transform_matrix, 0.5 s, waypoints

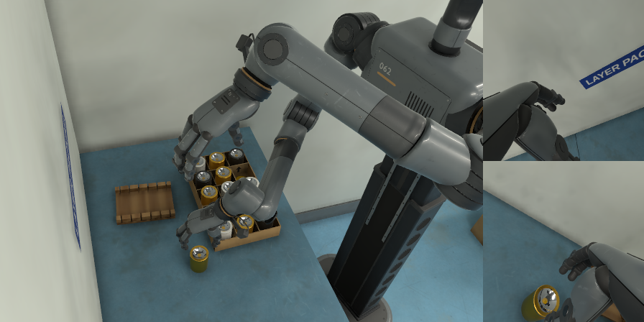R 558 -143 116, 0 -1 -100, 87 -50 0, 63, tips 17 7 124, 27 86 125, 6 86 125, -13 40 67. L 621 -19 614, 0 0 -100, -100 0 0, 96, tips 17 13 122, 29 -106 123, 6 -107 125, -18 -107 121. Base. Camera 928 469 1186, -43 -55 -71, -84 53 9
right matrix: 0.495 0.869 -0.002 0.558 0.869 -0.495 -0.012 -0.143 -0.011 0.005 -1.000 0.116; gripper: 0.063; thumb: 0.017 0.007 0.124; index: 0.027 0.086 0.125; middle: 0.006 0.086 0.125; ring: -0.013 0.040 0.067
left matrix: 0.000 -1.000 0.000 0.621 -1.000 0.000 0.000 -0.019 0.000 0.000 -1.000 0.614; gripper: 0.096; thumb: 0.017 0.013 0.122; index: 0.029 -0.106 0.123; middle: 0.006 -0.107 0.125; ring: -0.018 -0.107 0.121
base: 0.000 0.000 0.000

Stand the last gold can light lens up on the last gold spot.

right matrix: 0.494 0.869 0.006 0.557 0.869 -0.494 -0.008 -0.142 -0.004 0.009 -1.000 0.067; thumb: 0.017 0.006 0.124; ring: -0.013 0.040 0.066
left matrix: 0.000 -1.000 0.001 0.620 -1.000 0.000 0.000 -0.019 0.000 -0.001 -1.000 0.614
